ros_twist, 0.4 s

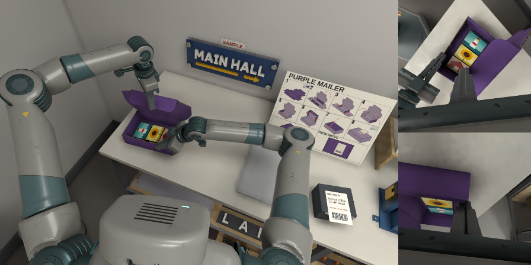R 573 138 49, 15 65 -74, -97 23 0, 3. L 661 164 204, 0 0 -100, 85 53 0, 0. Base. Camera -9 -68 924, 61 4 -79, 7 -100 1

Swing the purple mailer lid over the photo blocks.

right_twist: {linear: {x: 0.000, y: 0.000, z: 0.000}, angular: {x: 0.00, y: 0.00, z: 0.00}}
right_gripper: {position: 0.000}
left_twist: {linear: {x: 0.030, y: -0.006, z: 0.141}, angular: {x: 0.00, y: 0.00, z: 0.00}}
left_gripper: {position: 0.000}
cmd_vel: {linear: {x: 0.000, y: 0.000}, angular: {z: 0.000}}
